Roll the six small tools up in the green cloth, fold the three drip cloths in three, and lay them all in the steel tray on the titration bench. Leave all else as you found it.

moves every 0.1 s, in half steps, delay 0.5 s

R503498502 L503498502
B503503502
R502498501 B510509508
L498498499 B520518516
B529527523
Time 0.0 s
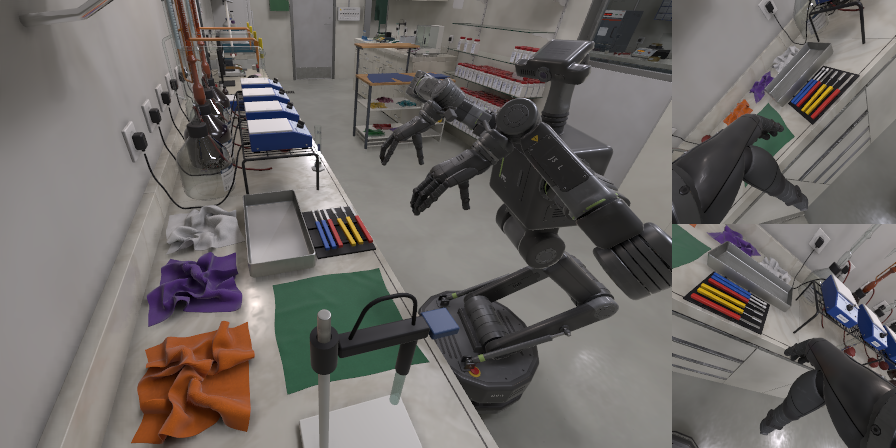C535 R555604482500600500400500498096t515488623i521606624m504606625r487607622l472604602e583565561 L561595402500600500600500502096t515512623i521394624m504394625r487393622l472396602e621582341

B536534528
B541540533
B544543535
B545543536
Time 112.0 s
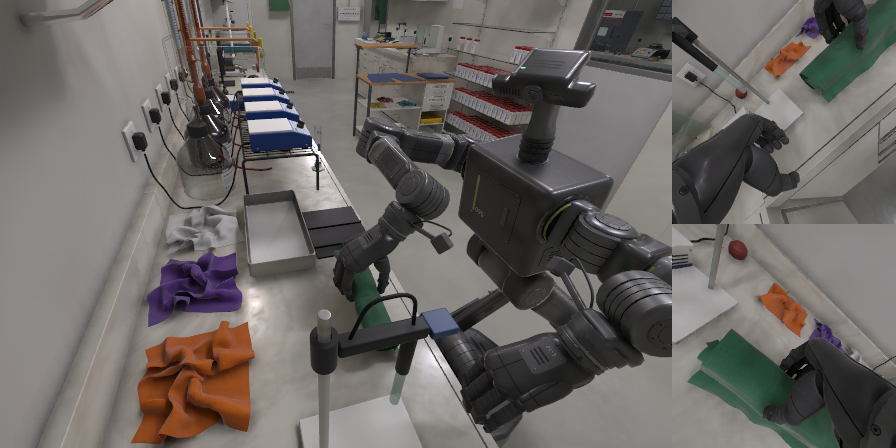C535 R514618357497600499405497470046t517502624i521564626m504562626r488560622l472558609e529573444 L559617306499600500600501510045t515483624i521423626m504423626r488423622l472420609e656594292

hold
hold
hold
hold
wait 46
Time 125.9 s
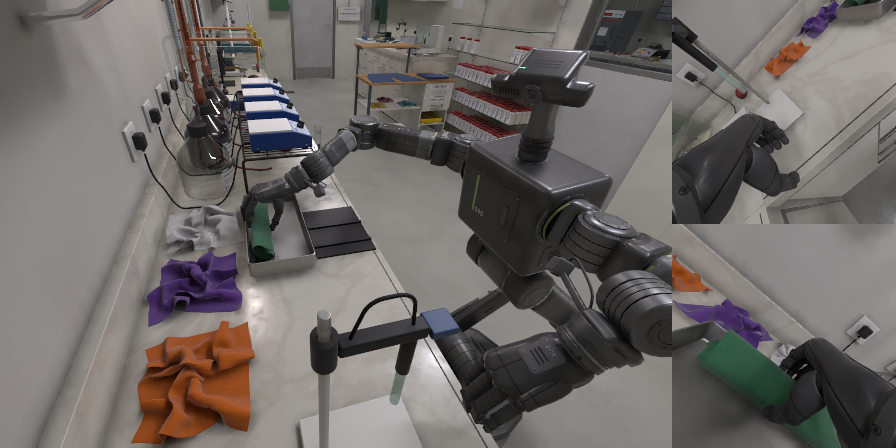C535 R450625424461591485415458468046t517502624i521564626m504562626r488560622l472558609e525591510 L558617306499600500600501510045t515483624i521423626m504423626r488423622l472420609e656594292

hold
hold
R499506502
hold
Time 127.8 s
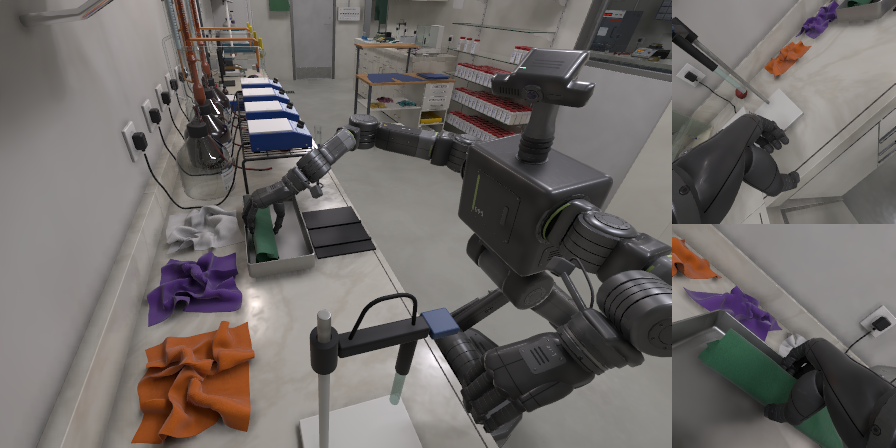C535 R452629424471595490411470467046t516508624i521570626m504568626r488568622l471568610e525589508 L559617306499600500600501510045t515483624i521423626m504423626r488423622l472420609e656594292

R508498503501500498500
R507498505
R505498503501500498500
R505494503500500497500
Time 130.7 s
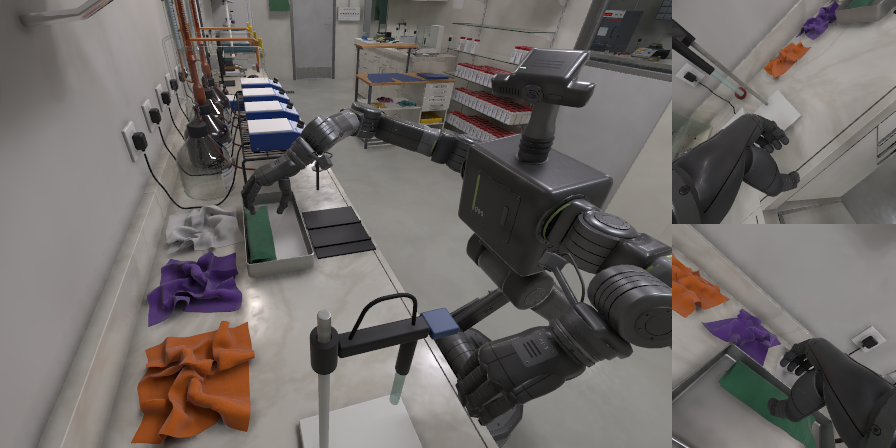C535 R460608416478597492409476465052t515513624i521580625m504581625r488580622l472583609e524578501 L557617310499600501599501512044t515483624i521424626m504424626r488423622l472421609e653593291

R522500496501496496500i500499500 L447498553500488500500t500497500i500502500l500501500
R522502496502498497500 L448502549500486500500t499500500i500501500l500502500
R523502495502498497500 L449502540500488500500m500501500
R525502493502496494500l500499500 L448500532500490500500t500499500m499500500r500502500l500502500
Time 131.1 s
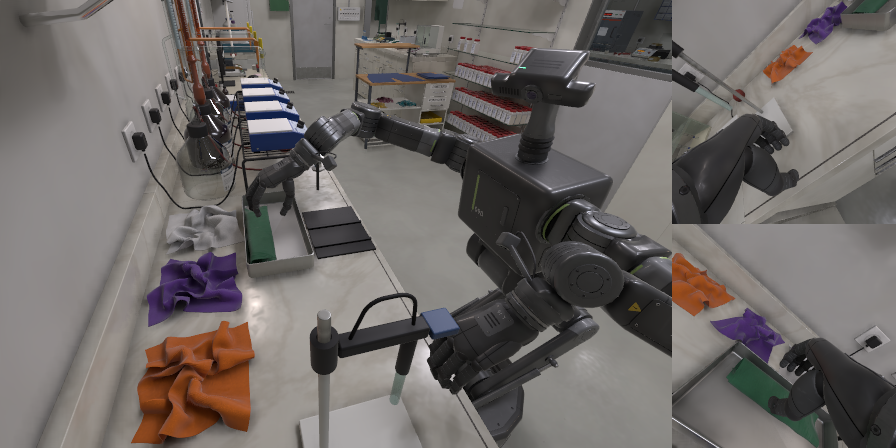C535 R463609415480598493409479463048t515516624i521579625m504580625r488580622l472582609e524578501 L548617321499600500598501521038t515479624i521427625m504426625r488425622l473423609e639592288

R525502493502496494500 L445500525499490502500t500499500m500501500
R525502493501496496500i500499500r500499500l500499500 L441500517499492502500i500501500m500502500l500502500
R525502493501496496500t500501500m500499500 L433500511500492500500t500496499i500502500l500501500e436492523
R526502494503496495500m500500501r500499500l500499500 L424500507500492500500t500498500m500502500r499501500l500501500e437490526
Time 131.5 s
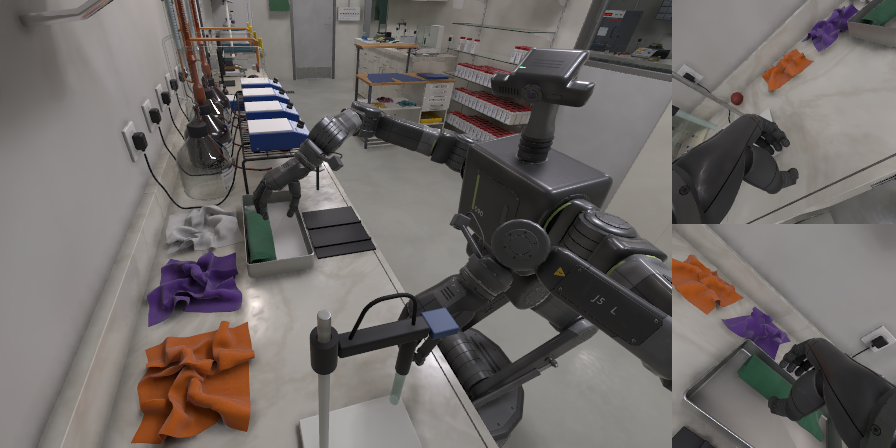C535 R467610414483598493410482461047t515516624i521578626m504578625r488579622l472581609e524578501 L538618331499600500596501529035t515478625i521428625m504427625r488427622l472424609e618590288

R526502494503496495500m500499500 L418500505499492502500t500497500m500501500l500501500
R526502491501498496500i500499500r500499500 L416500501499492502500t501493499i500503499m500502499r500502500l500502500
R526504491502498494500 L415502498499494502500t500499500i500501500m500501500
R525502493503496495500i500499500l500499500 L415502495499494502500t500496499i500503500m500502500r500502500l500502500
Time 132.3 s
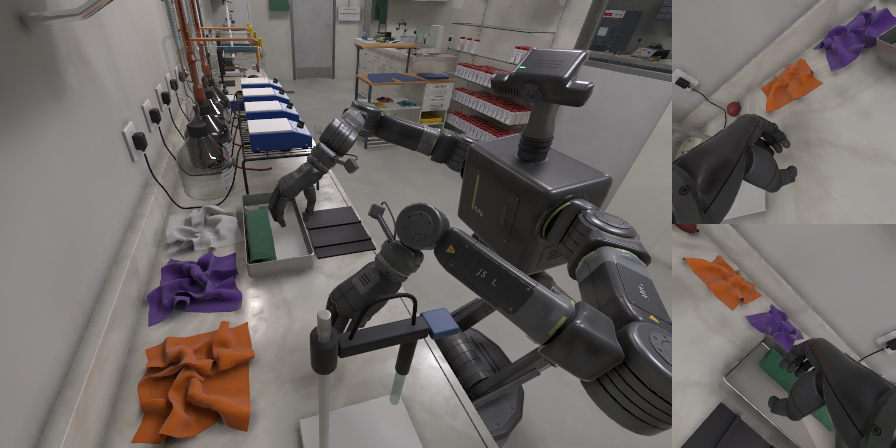C535 R478612410491599495411490456046t515516624i521577626m504578625r488578622l472580609e524577500 L506619338499600500590501543027t515473624i521431625m504431625r487430622l472428609e588588299

R521500495502498497500m500499500e500490490 L423506470502500501500t500503500i500501500m500501500
R521502495502498497500t500499500m500498500r500499500 L423508467
R519500494502498497500 L427508468i500499500
R516500494502498497500l500499500 L437508472499500502500m500499500l500501500
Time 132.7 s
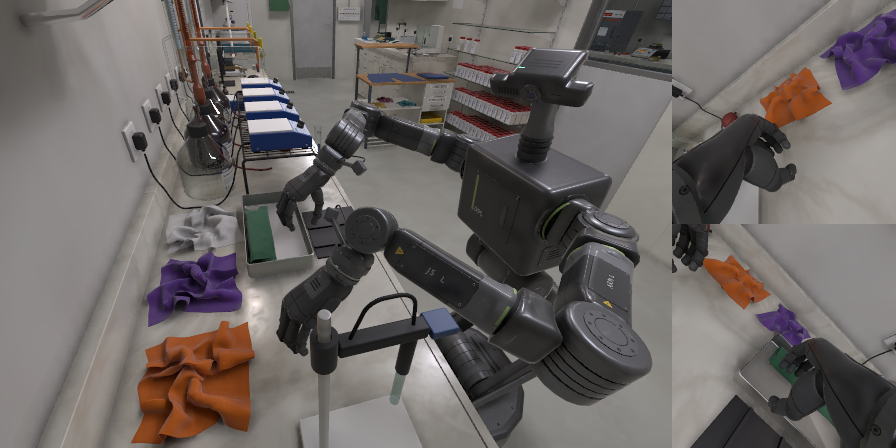C535 R483613409495600497412494453045t515517624i521576626m504577625r488577622l472579609e524576499 L487620336500600499589501545025t515471624i521432625m504431625r487432622l472430609e577587307

R515500496 L453510476t500496500i500502500m500501500
R514500498500498497500t500501500i500499500r500499500 L470512483t500499500i500501500
R511498498 L484518488t500497500i500501500m500501500
R508500499501498498500 L495522494t500502500i500499500
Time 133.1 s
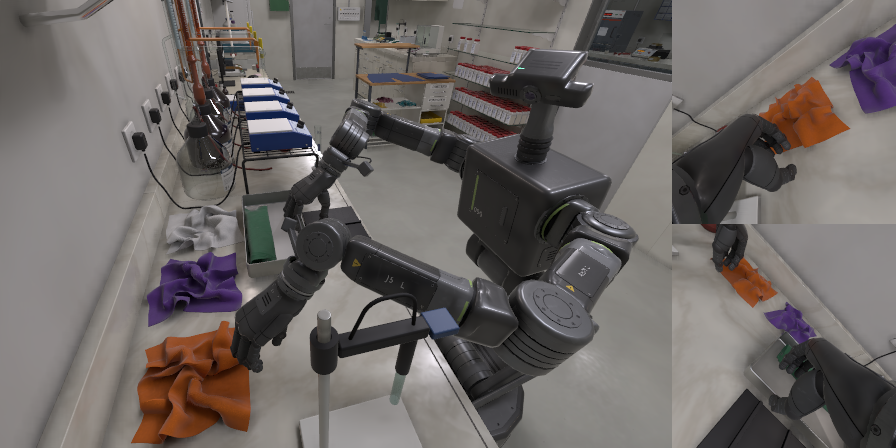C535 R487614408497600499412497452042t515518624i521575626m504576625r488577622l472578609e524575498 L472622330500600500589500546024t515472624i521434625m504432625r487433622l472430609e567588316

R506500499 L500526497
L500528497
L501526498
L503520500
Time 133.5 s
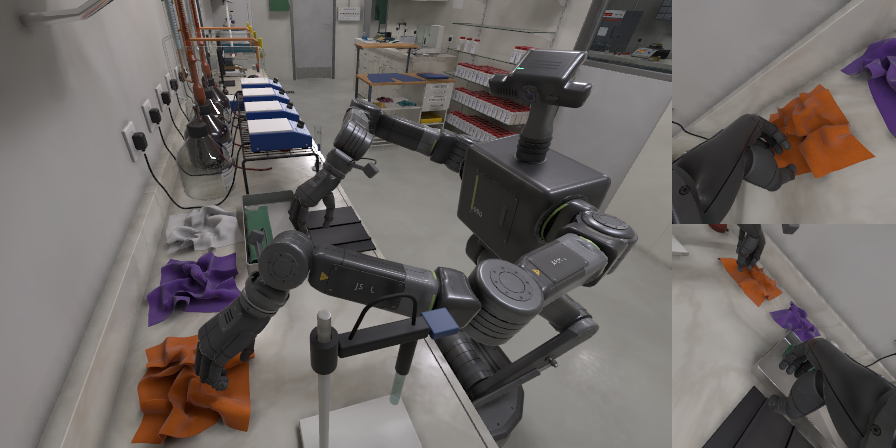C535 R490614406500600500413500451041t515518624i521575626m504575625r488576622l472577609e523575497 L459625324500600500589500546022t515471624i521435625m504433625r487433622l472431609e559589327

L502508501
hold
Lt500497500i500501500r500505500l501505500
Lt500493499i500503500m500501500
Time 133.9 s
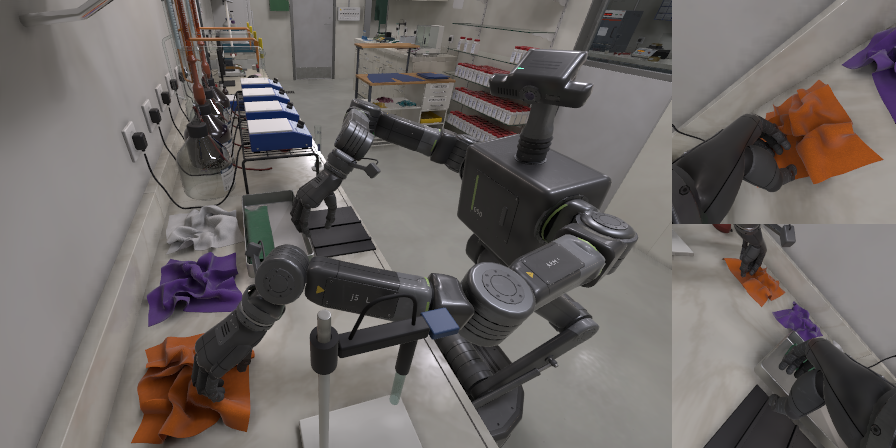C535 R491615406500600500414501450040t515519624i521574626m504575625r488575622l472577609e523575497 L457631323499600500589500546024t515473624i521434625m504433625r487433622l472431609e558592328

Lt501490498i500505499m500502500
L503498500m500503499r500503500l500502500
Lt500498500m500502500l500502500
R503496500 Lt499502501i500500501r500502500l500502500
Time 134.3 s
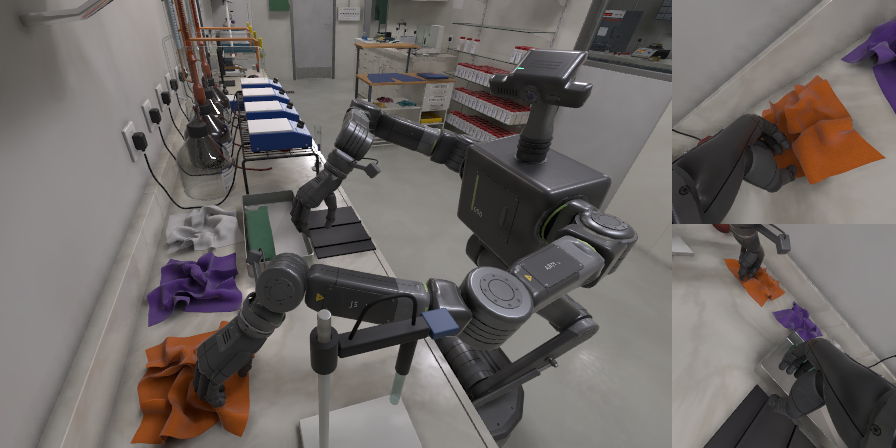C535 R491615406500600500413501450040t515519624i521574626m504575625r488575622l472577609e523575497 L457634323499600500589501546025t515473624i521434625m504433625r487433622l472431609e558593328

Lt499509502i500495501m500498501r500494500l500494500
hold
hold
Lt500505500m500499500
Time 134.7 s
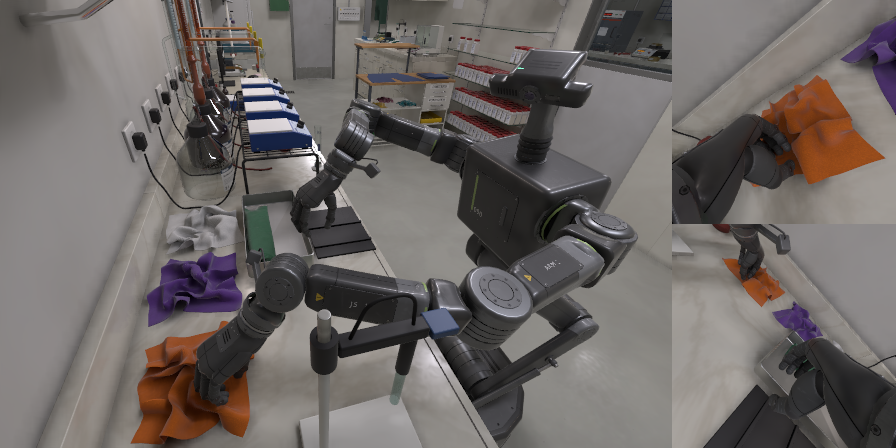C535 R491615406501600500413501450040t515519624i521574626m504575625r488575622l472577609e523575497 L457634323499600500589501546013t516464622i521438624m504435625r487438622l473436609e558594328

Lt500504500
hold
Lt500502501
L505498503
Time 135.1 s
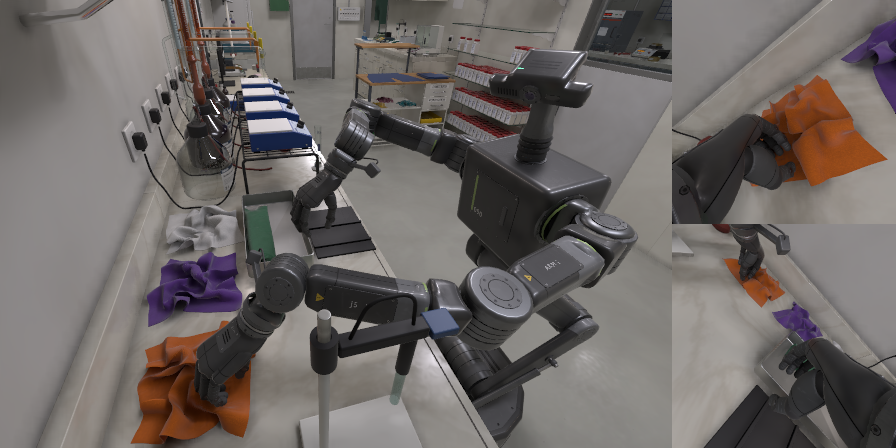C535 R491614406500600500413501450040t515519624i521574626m504575625r488575622l472577609e523575497 L457634323499600500589501546020t515470624i521435625m504435625r487435622l473433609e558593328

L511498508e502494494
L518500513
L523500516500500500500t500501500
L529500518
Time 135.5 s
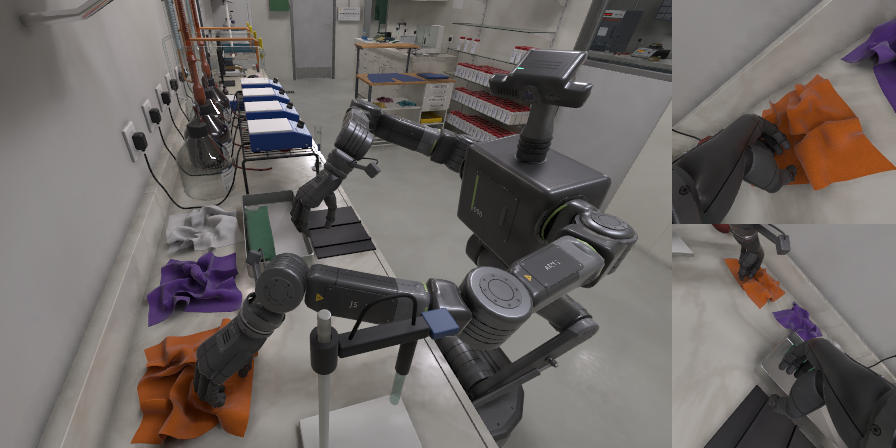C535 R491614406500600500413501450040t515519624i521574626m504575625r488575622l472577609e523575497 L457634323499600500589501546025t515473624i521434625m504434625r487433622l473431609e558593328

L532500521
L534500522t500501500
L537500524
L538500522501500498500
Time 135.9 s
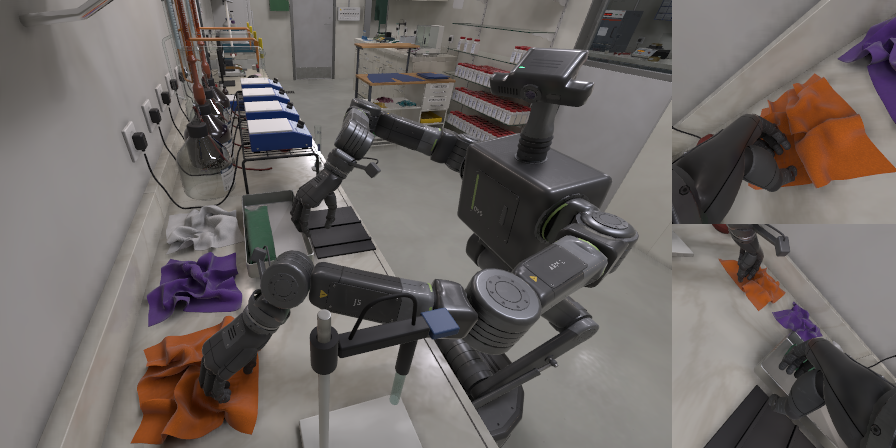C535 R491614406500600500413501450040t515519624i521574626m504575625r488575622l472577609e523574497 L459634325499600500589501546025t515474625i521434625m504434625r487433622l473431609e560593325

L539500521
L544500521
L548500522t501501501e524496473
L551500522
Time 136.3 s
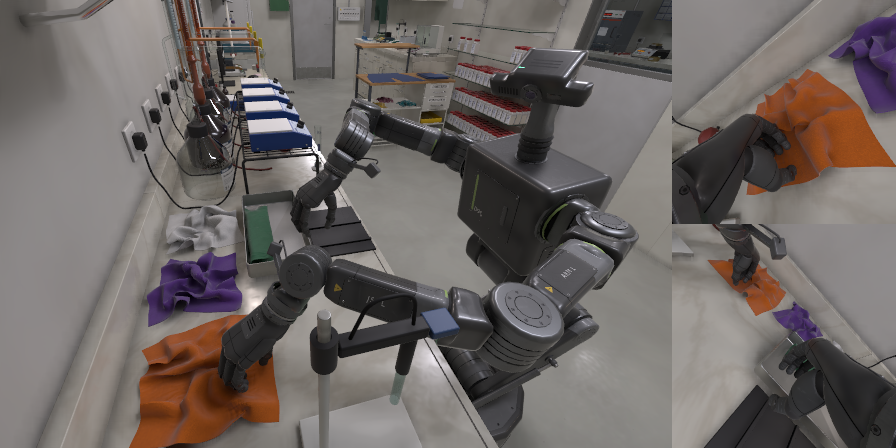C535 R491614406501600500413501450040t515519624i521574626m504575625r488575622l472577609e523574497 L466634329499600500589501546024t515473624i521434625m504434625r487433622l473431609e564593319

L554500524
L554500524t500503501
L553500523
L549500521
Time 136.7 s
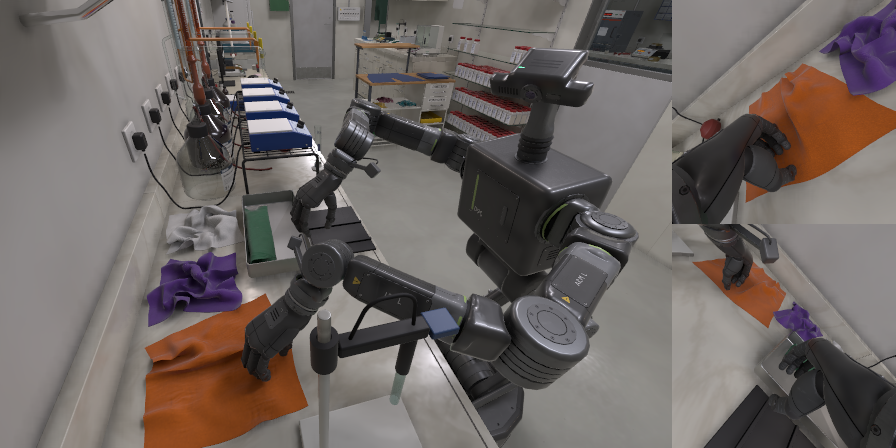C535 R491614406501600500413501450040t515519624i521574626m504575625r488575622l472577609e523574497 L475634334500600500589500546024t515473624i521434625m504434625r487433622l473431609e569594314

L546502521t500503500
L543502523
L538502522e510494493
L535500523
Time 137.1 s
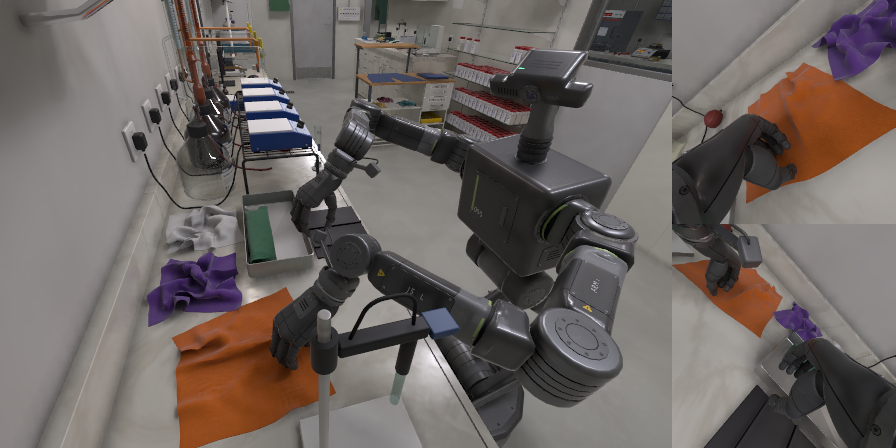C535 R491614406500600500413501450040t515519624i521574626m504575625r488575622l472577609e523575497 L486634339500600500589500546023t515472625i521434625m504434625r487433622l473431609e575594308

L534500524t500504501
L528500523
L522500518
L518500513t500503500
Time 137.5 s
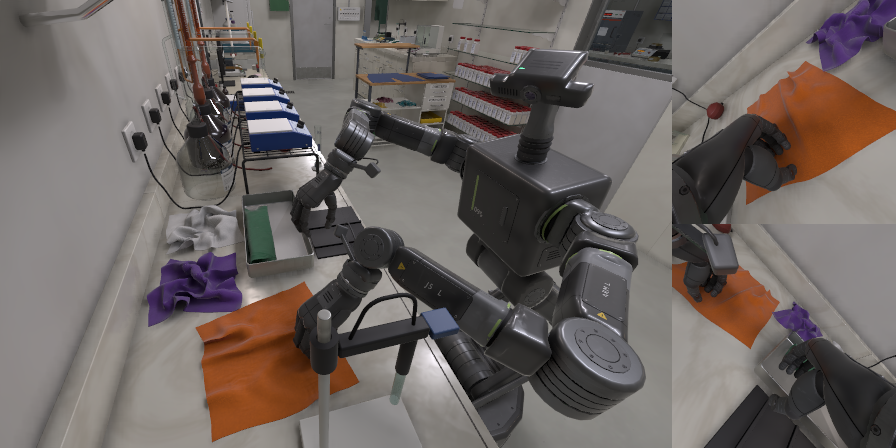C535 R491614406501600500413501450040t515519624i521574626m504575625r488575622l472577609e523575497 L495634343499600500589500546023t515472624i521434625m504434625r487433622l473431609e579594304

hold
hold
hold
L507500500500502500500t500501500
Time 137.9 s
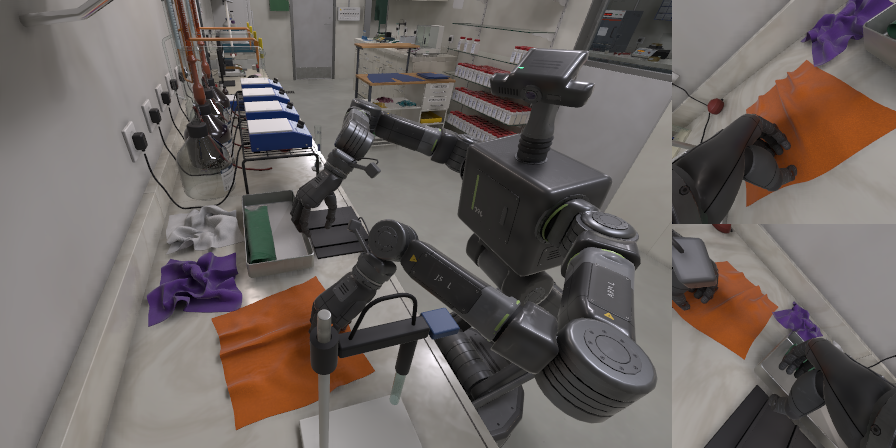C535 R491614406501600500413501450040t515519624i521574626m504575625r488575622l472577609e523575496 L502634348500600500589500546025t515473625i521434625m504434625r487433622l473431609e580593303

L516500499500504500500
L524500497500504500500t499501501
L528500498500506500500
L531500498500508500500
L533500499500508500500t500501500
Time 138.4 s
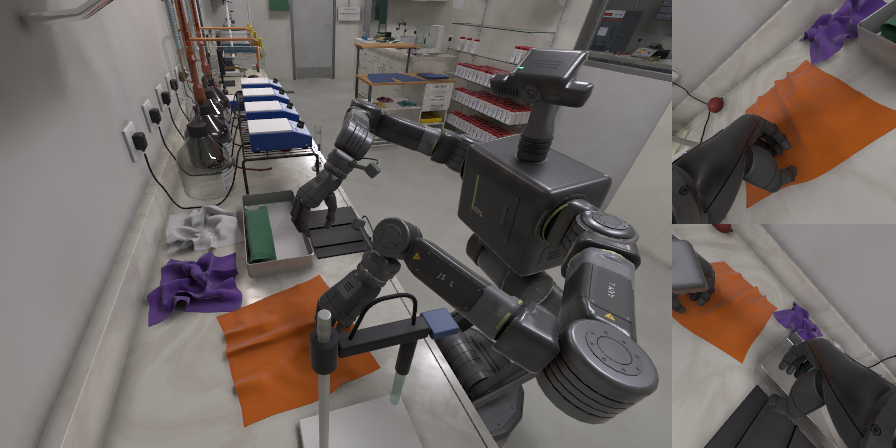C535 R491614406501600500413501450040t515519624i521574626m504575625r488575622l472577609e523575496 L503634349500600500589500546025t515474624i521434625m504434625r487433622l473431609e581593303

L532500501500506500500
L530500502500506500500
L531500505500506500500
L530500507500506500500
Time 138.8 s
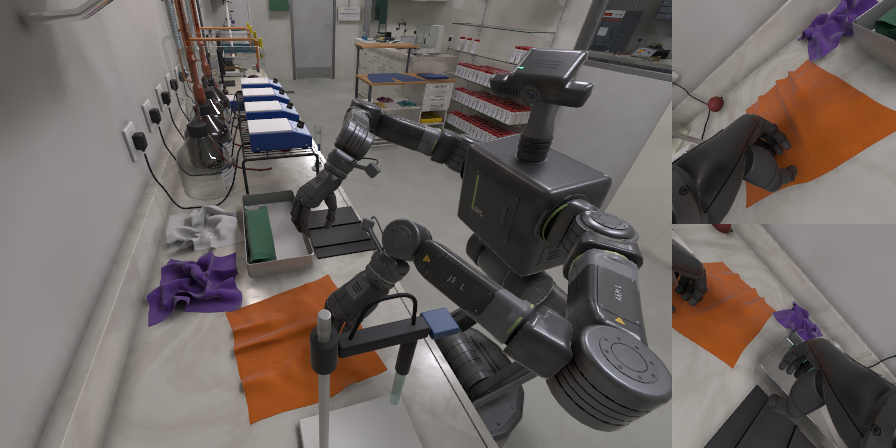C535 R491614406500600500413501450040t515519624i521574626m504575625r488575622l472577609e523575497 L508634348500600500590500543025t515473625i521434625m504434625r487433622l473431609e584594301

L531500508500506500500
L533500506498506499500e520492490
L530500507498506499500
L527500507500504500500t500503501
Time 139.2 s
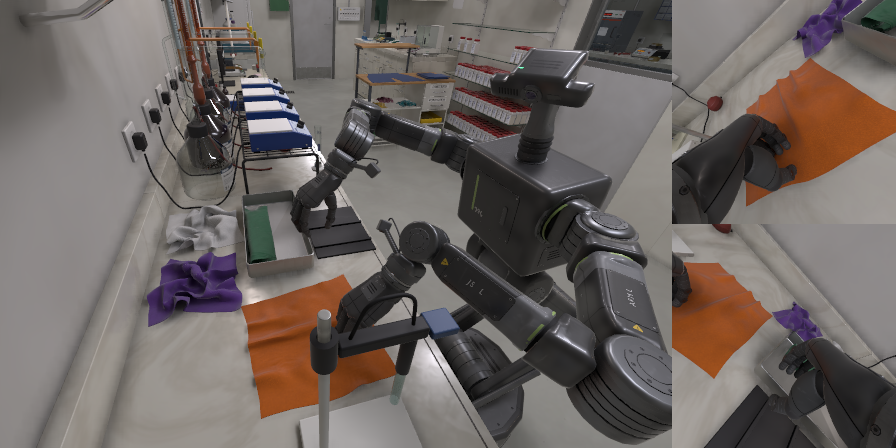C535 R491614406500600500413501450040t515519624i521574626m504575625r488575622l472577609e523575497 L514634348500600500592500538024t515472624i521434625m504434625r487433622l473431609e589594298

L523500506500504500500
L518500506
L509500504500502500500
hold
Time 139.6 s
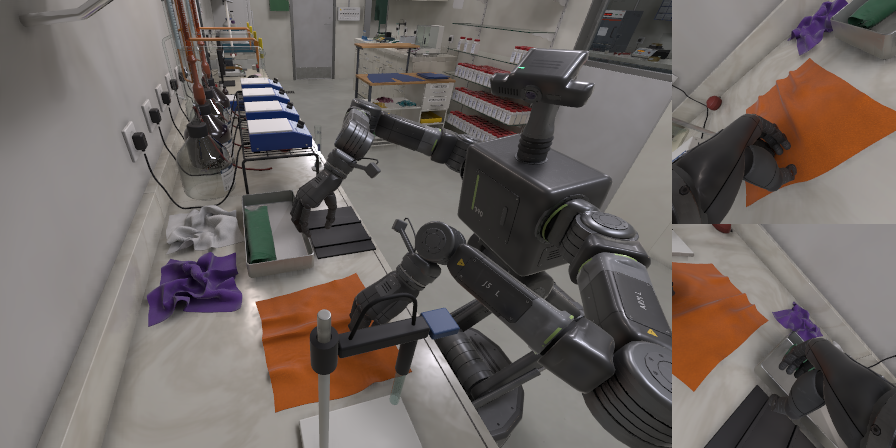C535 R491614406501600500413501450040t515519624i521574626m504575625r488575622l472577609e523575497 L521634349500600500594500534023t515472624i521434625m504434625r487433622l473431609e594594295

hold
R501498498i500501500 L498488499t500504500i500499500m500498500r500499500l500499500
R500498493t500499500m500501500r500501500l500501500 L498476496500502500500t500506500i500497500m500497500r500497500l500498500
R498500489 L493470493t500503500l500498500
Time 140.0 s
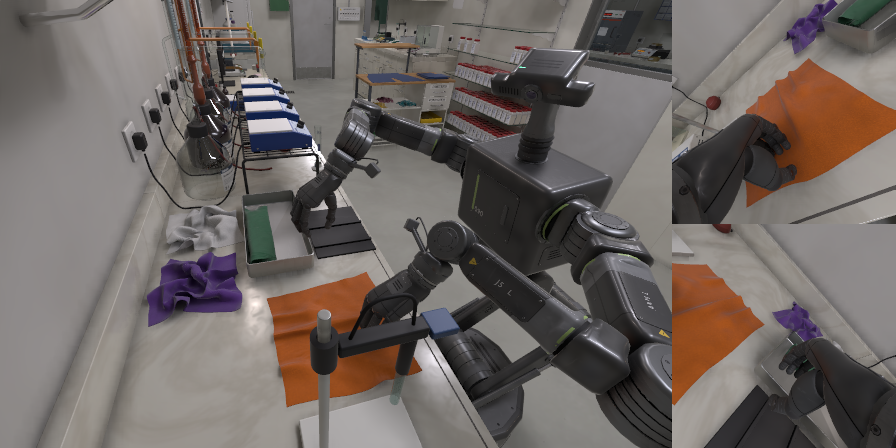C535 R491614406500600500413501450040t515519624i521574626m504575625r488575622l472577609e523575496 L526634350500600500595500532024t515472625i521434625m504434625r487433622l473431609e596593294

R498500486499500502500 L491470489499502502500i500497500m500498500r500497500l500497500
R498502479 L487480483499504502500m500498500
R497502470i500501500 L481490479500506503500t500501500i500498500m500497500r500498500l500497500
R496504460499502502500 L473496469502506501500m500498500
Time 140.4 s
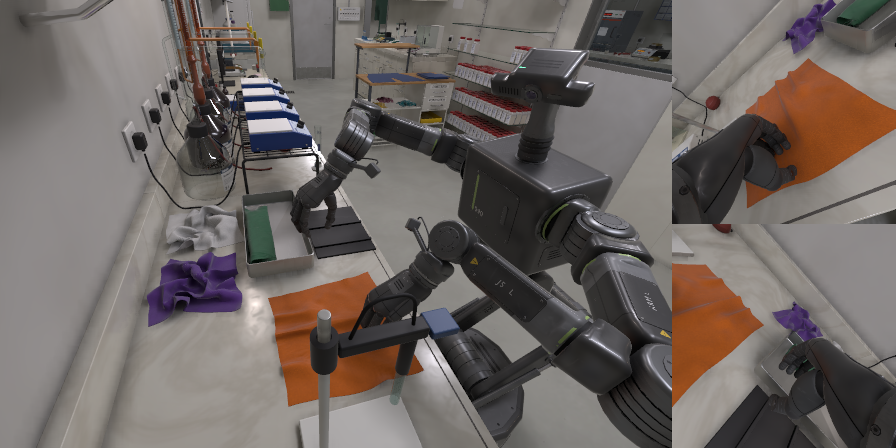C535 R491614405501600500413501450040t515519624i521574626m504575625r488575622l472577609e523575496 L526633350500600500595500531026t515474625i521433625m504434625r487433622l473431609e596593294

R495508452 L468498460500506500500t500502500i500498500m500498500r500498500l500498500
R495510445499504502500 L463498456499508502500
R495512442499504502500t500499500r500501500 L459496454499508502500t500502500i500498500m500498500r500498500l500498500
R495514442499504502500 L458496453499508502500
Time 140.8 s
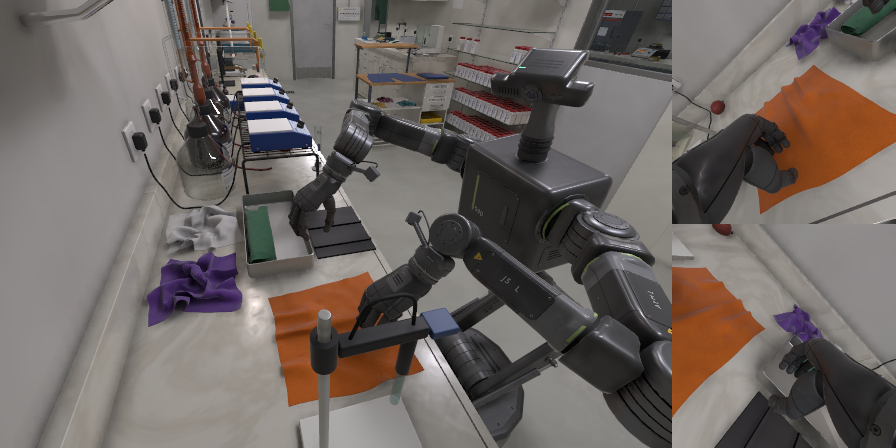C535 R490615402500600500413500450042t515518624i521575626m504576625r488576622l472578609e522575493 L524628348500600500595501530032t515477625i521430625m504431625r487430622l472428609e598591294

R496514443 L457496454499508502500t500502500i500498500m500498500r500498500l500498500
R497514449499502502500 L462496460500508503500i500498500m500498500l500498500e497498500
R496516458499502502500m500501500l500501500 L468496465500506503500t500502500r500498500
R496516468499502502500 L475496473t500502500i500498500m500498500r500498500l500498500
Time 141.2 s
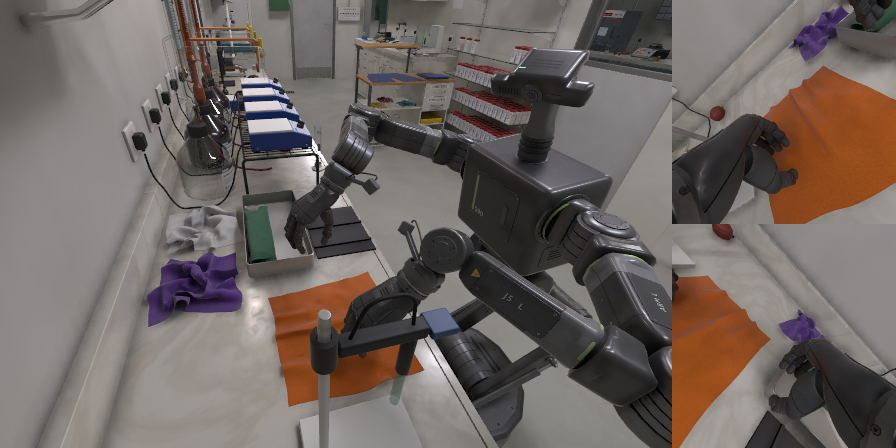C535 R489617391499600500413499451042t515518624i521576626m504576625r488576622l472578609e521575482 L516628339499600500597501524036t515479625i521428625m504428625r487427622l472425609e600593293

R496516478499502502500 L480498483499502502500
R495522489 L489504492
R496528495 L495510497
R497532500 L496518499
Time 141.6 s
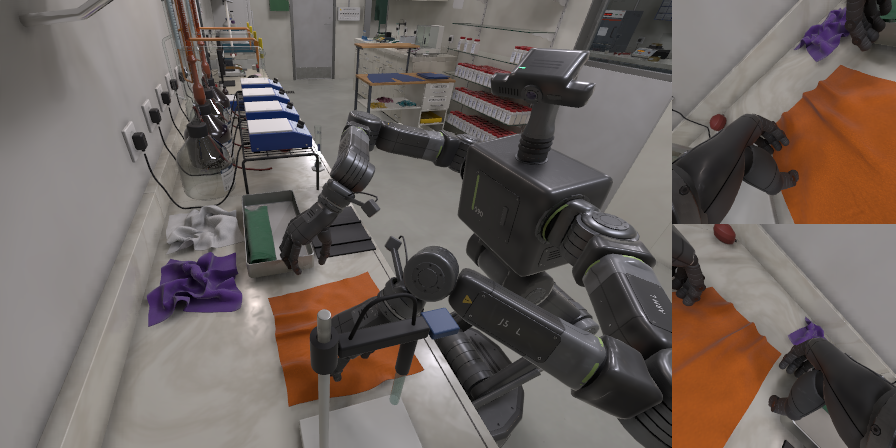C535 R488620378499600499412499453043t515518624i521576626m504576625r488577622l472578609e521577469 L507628328498600500598502518040t515480625i521426625m504425625r487425622l472423609e599593293

R500534500 L497522500
R500530500 L499522502
R499522502 L500516500
R500512503 L502508501
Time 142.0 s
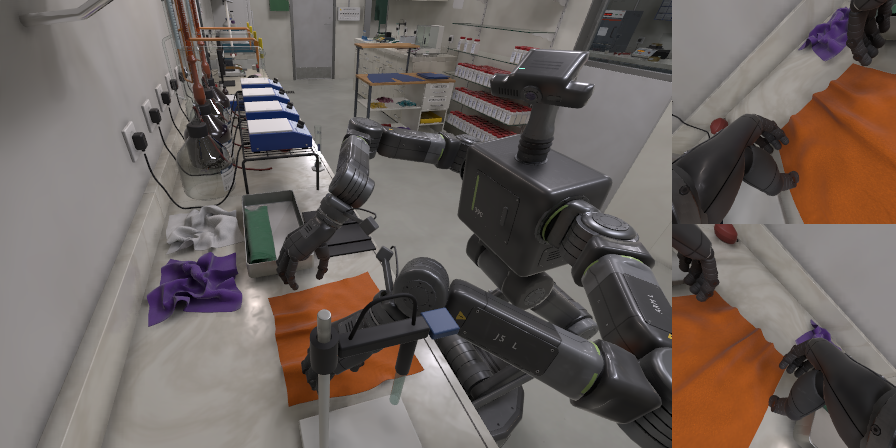C535 R487624372498600499411498454044t515518624i521576626m504577625r488577622l472579609e521579463 L502628324498600500599502516044t514482625i521424625m504424625r487423622l472421609e598593293

Lt501500500
hold
Lt501501500
Rt500502500i500496500m500497500r500497500l500497500 Lt500497500i500503500m500503500r500504500l500502500
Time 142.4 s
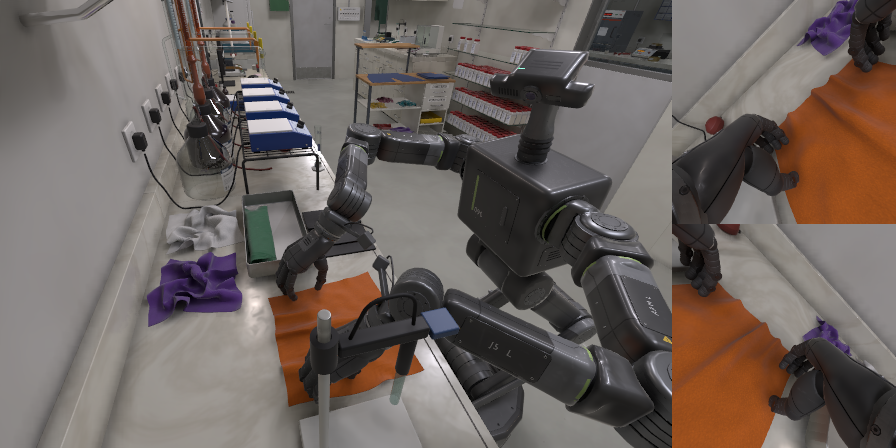C535 R486632371498600499411498454044t515518624i521576626m504577625r488577622l472579609e521583463 L501632323498600500599502516044t514482625i521424625m504424625r487423622l472421609e598595293

Rt500505500i500494500m500495500r500495500l500495500 Lt500495500i500505500m500505500r500506500l500505500
R503504502i500494500m500495500r500495500l500495500 L503502502m500505500
Ri500494500m500495500r500494500l500495500 Lt500495500i500505500m500505500r500506500l500505500
R503502502t500504500i500494500m500495500r500494500l500495500 L503502502t501495500i500505500m500505500r500506500l500505500
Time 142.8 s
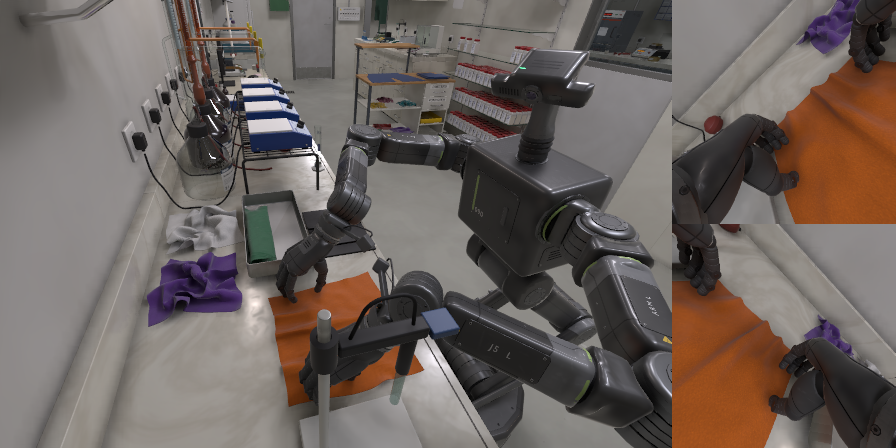C535 R486634371498600499411498454044t515518624i521576626m504577625r488577622l472579609e521584462 L501634323497600500599503516044t515482624i521424625m504424625r487423622l472421609e598596293

Rt501504500i500494500m500495500r500494500l500495500 L503502502t501495500i500505500m500505500r500506500l500505500
R502504504t501505500i500493500m500495500r500494500l500495500 L503502502t501495500i500505500m500505500r500506500l500505500
R502504504t501505500i500493500m500495500r500494500l500495500 L503502502t500495500i500505500m500505500r500506500l500505500
R502504504t501505500i500493500m500495500r500494500l500495500 L503502502t500495500i500505500m500505500r500506500l501506500
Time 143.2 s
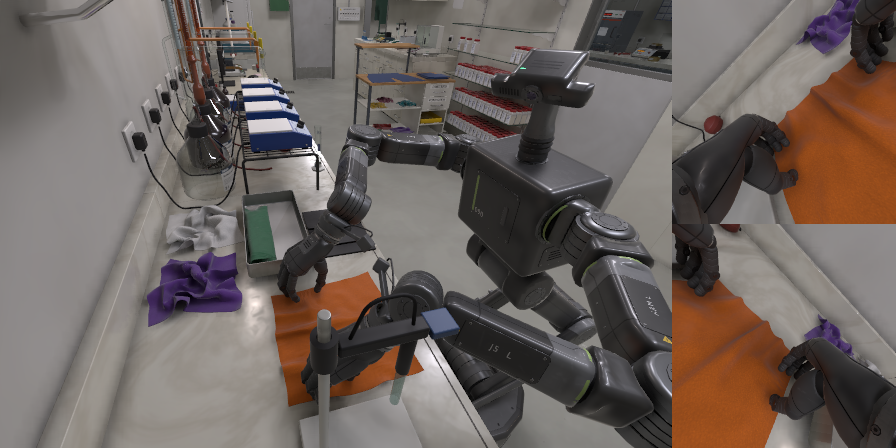C535 R486634371498600499411498454036t514520624i521570626m504572625r488572622l472574609e521584462 L502634323498600500599502516036t514479625i521428625m504428625r487429622l472426609e598596293

R502504504t500505500i500493499m500495500r500494500l500495500 L503502502t500495500i500505500m500505500r500506500l501506500
R502504504t500505500i500493499m500495500r500494500l500495500 L503502502t500494500i500505500m500505500r500506500l500506500
R502504504t500506500i500494500m500495500r500494500l500495500 L504502501t501494500i500505500m500505500r500506499l500505500
R502504504t501506500i500495500m500495500r500494500l500495500 L504502501t501494500i500505500m500506500r500506499l500505500
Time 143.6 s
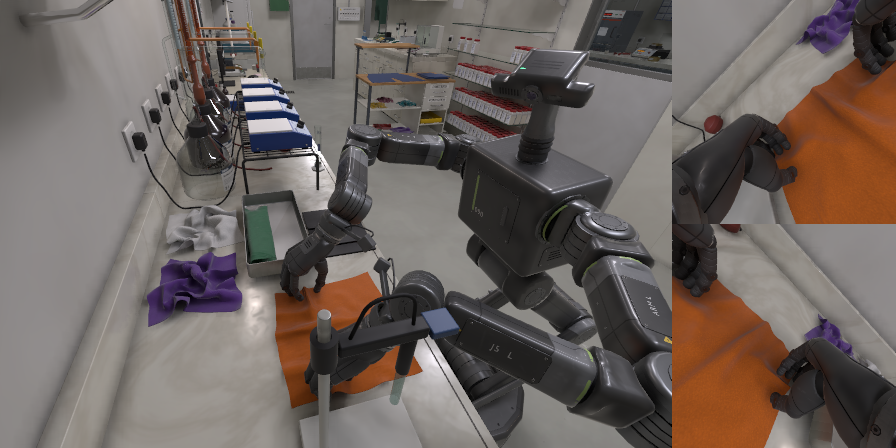C535 R486634372498600499411498454026t514523624i521562626m504566625r488564622l472568609e521584463 L502634323497600500599502516025t515474625i521435625m504435625r487437622l472432609e598596293

R502504504t501506500i500494499m500494500r500494499l500495500 Lt500493500i500505500m500506500r500506500l500506500
Rt500506500m500494500r500494499l500495500 Lt500493500i500506500m500506500r500505500l500506500
Rt500506500m500494500r500495500l500495500 Lt500493500i500506500m500506500r500504500l500506500
Rt500507499m500494499l500494500 Lt500492499i500506499m500506499l500505500
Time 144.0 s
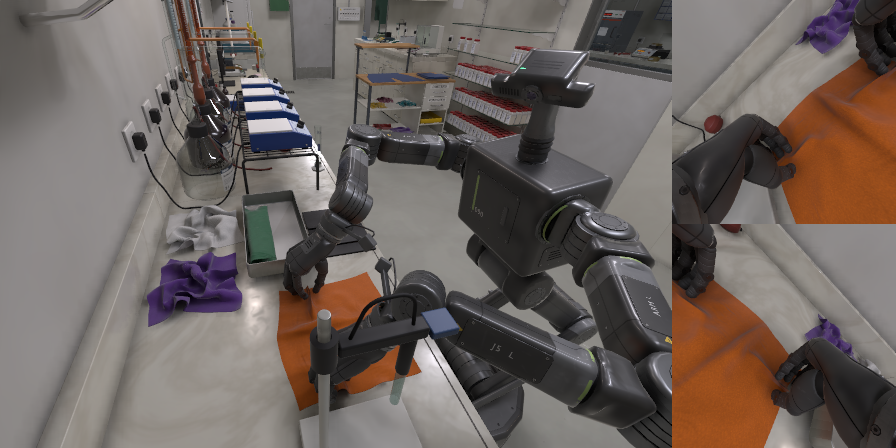C535 R487634372498600499411498454014t514527624i521554625m504559626r488556622l472561609e520584463 L502634323497600500599503516014t514469625i521441625m504440626r487444622l472440609e599596293

Rt500505499m500499499l500495500 Lt500492499m500504499
Rt501509498i500495498m500498499 Lt501490497i499506498
Rt501513496i499492497m500498499 Lt501485495i499508497m501504498
Rt501514496 Lt501484494i499509497m501504498
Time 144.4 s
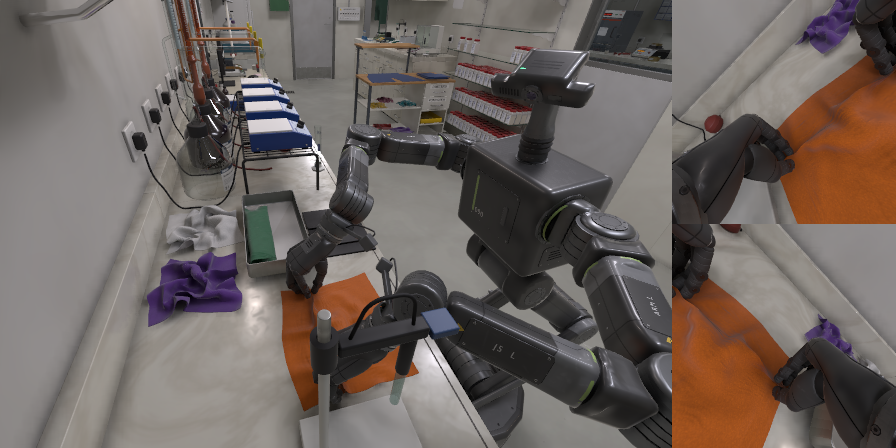C535 R487634372498600499411498454004t515532625i521549625m504553626r488549621l472555609e520584463 L503634323497600500599503516002t515463625i521446626m504447626r487451622l472447610e599596293

hold
Rm501497499
Lm500504498
R502502504
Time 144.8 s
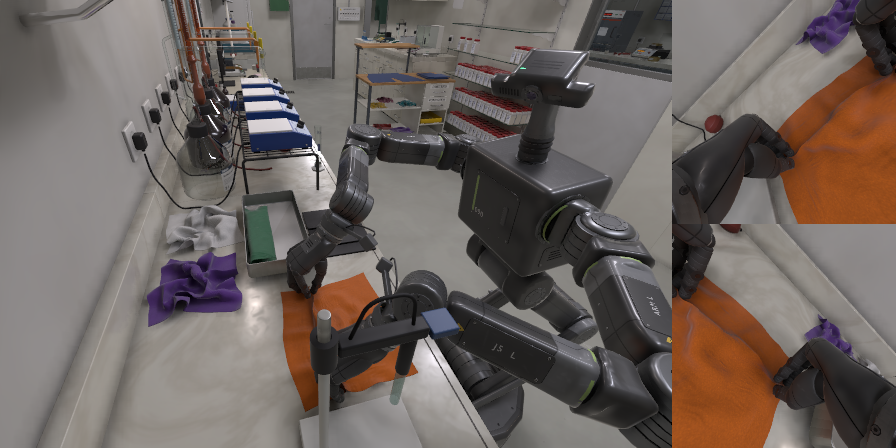C535 R487634372498600499411498454000t515535625i521549625m504550625r488547622l472549609e520584463 L503634323497600500599503516000t515462626i522448626m503449626r487453622l472451610e599596293

R505496503 L503494502
R507486505m500497498 L507486505
R510476507499502502500 L508476506
R513468509i499492497 L513468507
R516468509500502500500 L514468508
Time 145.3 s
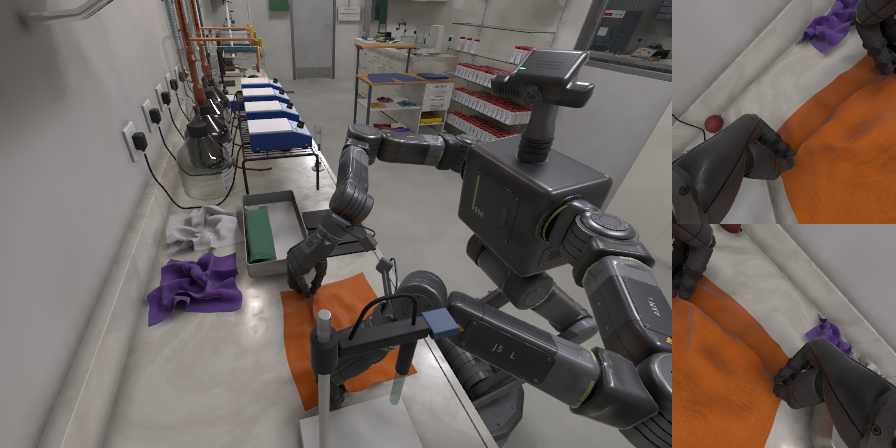C535 R487634372498600499411498454000t515535625i521548625m504549626r488547622l472549609e520584463 L503634323497600500599503516000t515461625i522449626m504450626r487453622l472451610e599596293

R519472508500502500500 L516472509499500502500
R520476510 L519474508
R523476512499502502500 L524476507
R530476514 L532478511500500503500e522488494
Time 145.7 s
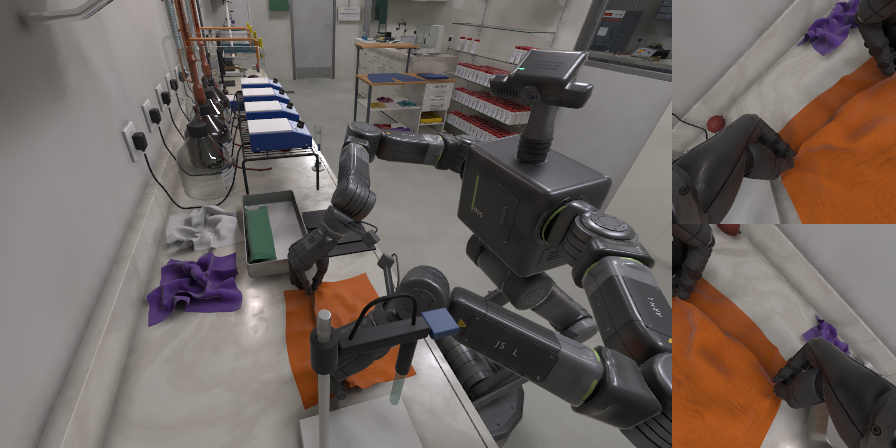C535 R488631373497600499411497455000t515536625i521549625m504548625r488547622l472549609e520582464 L504631323497600500599503516000t515461625i522449626m504450625r487453622l472451610e599595293

R536480516498502503500 L537480514
R537484517499502504500 L538484515499500504500
R536488516499500504500 L538488515
R536496516498502503500 L537494514498500503500
